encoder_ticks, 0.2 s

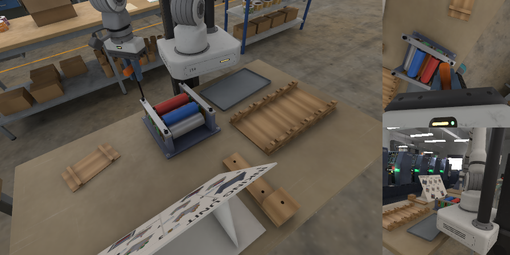R joints 49 9 130 0 41 -5, 303 -280 224, 0 0 -100, -70 -71 -1, 17. Torso joints 603. Base. Camera 893 -272 552, -66 17 -73, 35 93 -9
2607,2152,3528,2053,2513,1992,17,603,0,0,2048

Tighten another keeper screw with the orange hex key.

2632,2141,3542,2043,2513,1670,0,603,0,0,2048
